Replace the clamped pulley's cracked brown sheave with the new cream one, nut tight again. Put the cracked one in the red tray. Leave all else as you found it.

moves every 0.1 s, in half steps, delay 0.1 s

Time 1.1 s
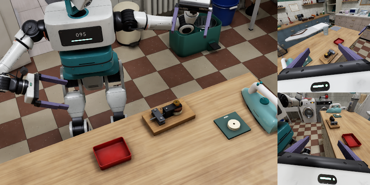C545 R413765509585549520517511402128e316773544 L546720549476541412403496525128e553762632

hold
R500494500 L500496500
R500482500e500482500 L500482500e500482500
R500466500e499466502 L500466500e500466500
R500454500e500456500 L500454500e500454500
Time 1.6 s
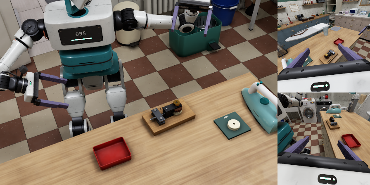C545 R413760509585549520517511402128e317769544 L546715549476541412403496525128e554758632

R500448500e502452497 L500448500e501448498
R500452500e501454498 L500450500e501450498
R500456500e500456500 L500456500e500456500
R500456500e500456500 L500458500e500458500
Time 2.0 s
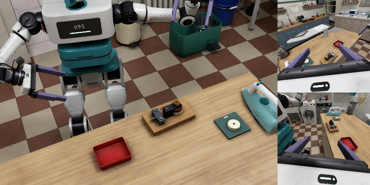C545 R413750509585549520517511402128e317759544 L546704549476542412403496525128e554747631

R500458500e499458502 L500460500e500460500
R500470500e498464503 L500468500e498468503
R500484500e497478505 L500484500e498482503
R500496500
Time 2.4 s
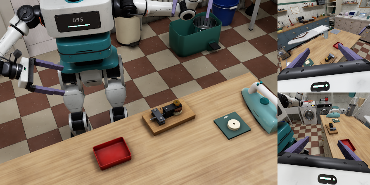C545 R413743509585549520517511402128e317751544 L546698549476541412403496524128e553740632

hold
hold
hold
hold
hold
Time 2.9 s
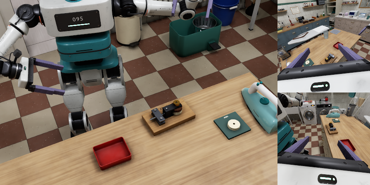C545 R413743509585549520517511402128e316751544 L546698549476541412403496524128e553741632

L502502497
L501508494502498501500
L503516490505498503500
L504522486507498504500e500506488
L507526481507498504500e499510486
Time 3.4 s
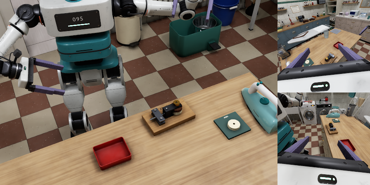C545 R413743509585549520517511402128e316751544 L547700547476543413403494523128e553741631

L506532478508498502500e499510490
L504540474510496503500e499510490
L501544470511496504500e498512487
L500548468513496505500e498512483
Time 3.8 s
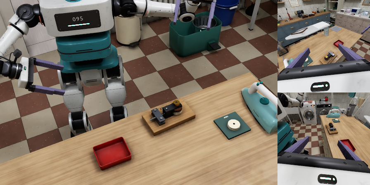C545 R413743509585549520517511402128e316751544 L548708542477548416403489521128e553744628

L499552467513496505500e498514480
L495556465514496504500e498516480
L490560462514498504500e497516477
L487564460517498503500e496516475
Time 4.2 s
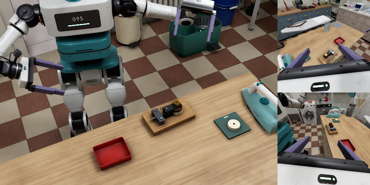C545 R413743509585549520517511402128e316751544 L547720534477556421403484517128e553747624

L483566458518498501500e496514472
L477566456516500500500e495514469
L470566457514500499500e494516466
L467566457515500497500e493514464
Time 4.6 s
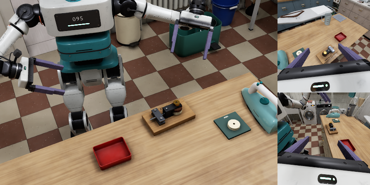C545 R413743509585549520517511402128e316751544 L543735524477566428403481514128e552750617

L464564458516502496500e494510462
L459562460516502493500e492510458
L454558459516500493500e492508458
L450550459513500494500e491504455
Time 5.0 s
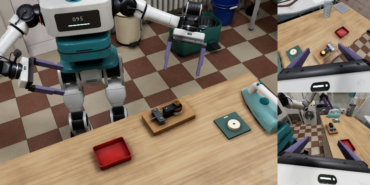C545 R413743509585549520517511402128e316751544 L534749515479575438402483512128e550752608

L450542459512498495500e489504452
L448532458509492496500e488500449
L445522459506488497500e486496448
L444512458504488498500e486492448
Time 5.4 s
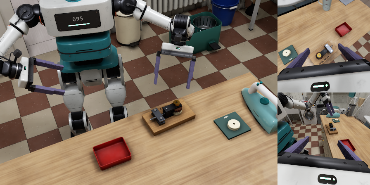C545 R413743509585549520517511402128e316751544 L523757506485581444401486507128e548752597

L445502459500486496500e486484448
L449494461499484495500e486480448
L450488463496484495500e485476450
L453486466494486494500e485474454
